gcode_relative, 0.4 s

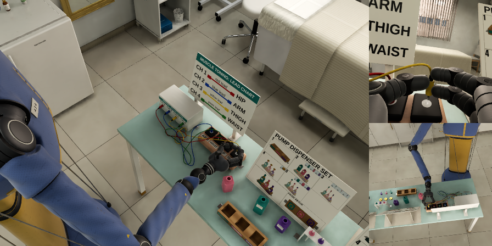R 950 -200 924, 96 26 -4, 26 -96 8, 1, tips 0 -13 159, 15 9 160, -15 12 161. Base. Camera 344 -920 2337, 24 55 -80, 92 -39 0

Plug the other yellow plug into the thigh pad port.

G91 G1 X0.2 Y-0.1 Z-8.3 A0.3 B0.2 C0.0 S0.0
